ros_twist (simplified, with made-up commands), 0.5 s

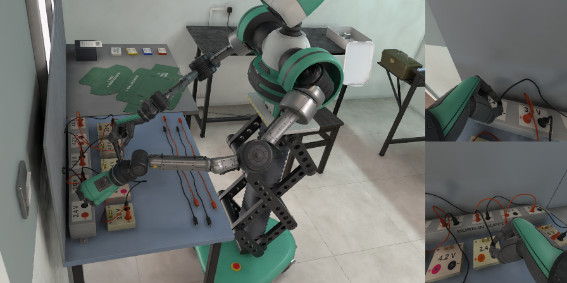R 586 -19 94, 29 52 -80, 87 -49 0, 1, tips 15 36 124, 16 58 125, 6 45 63, -10 43 56, -22 42 51. L 711 236 122, 30 -52 -80, -86 -51 0, 1, tips 15 -34 124, 16 -56 125, 7 -45 63, -10 -43 56, -22 -42 51. Base. Camera 677 1140 972, -29 -76 -58, -95 28 12

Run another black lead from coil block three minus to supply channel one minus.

right_twist: {linear: {x: -0.001, y: 0.000, z: -0.031}, angular: {x: 0.00, y: 0.00, z: 0.00}}
right_gripper: {position: 0.000}
right_thumb: {thumb_x: 0.000, thumb_y: -0.012, thumb_z: 0.004}
right_index: {index_x: -0.001, index_y: 0.014, index_z: 0.006}
right_middle: {middle_x: 0.000, middle_y: -0.002, middle_z: 0.004}
right_ring: {ring_x: 0.000, ring_y: 0.000, ring_z: 0.005}
right_little: {little_x: 0.001, little_y: 0.000, little_z: 0.002}
left_twist: {linear: {x: 0.000, y: 0.000, z: -0.021}, angular: {x: 0.00, y: 0.00, z: 0.00}}
left_gripper: {position: 0.000}
left_thumb: {thumb_x: -0.003, thumb_y: 0.014, thumb_z: 0.004}
left_index: {index_x: -0.003, index_y: -0.013, index_z: 0.006}
left_middle: {middle_x: 0.000, middle_y: 0.002, middle_z: 0.005}
left_ring: {ring_x: 0.002, ring_y: 0.002, ring_z: 0.003}
left_little: {little_x: 0.001, little_y: 0.002, little_z: 0.004}
cmd_vel: {linear: {x: 0.000, y: 0.000}, angular: {z: 0.000}}
